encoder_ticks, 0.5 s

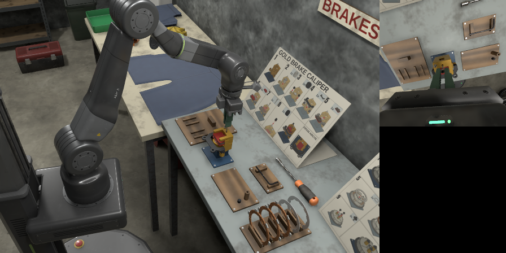R joints -18 36 82 0 62 -164, 565 91 161, 0 0 -100, 4 -100 0, 9. Torso joints 490. Base. Camera 196 -799 970, 19 73 -66, 97 -23 2
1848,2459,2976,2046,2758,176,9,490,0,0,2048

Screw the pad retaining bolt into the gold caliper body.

1848,2471,2983,2045,2741,177,0,490,0,0,2048
